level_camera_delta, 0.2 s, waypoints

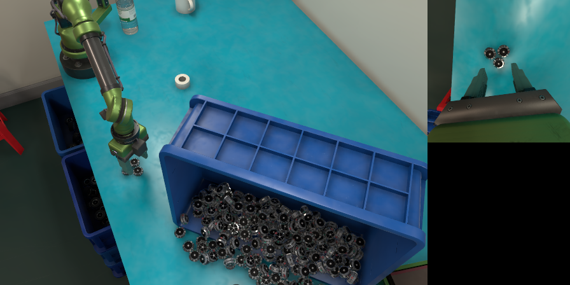R -218 875 559, 0 100 0, 55 0 83, 54. Camera 1657, 0 81 58, 100 0 0

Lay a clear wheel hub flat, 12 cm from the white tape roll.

R500505500500500500500
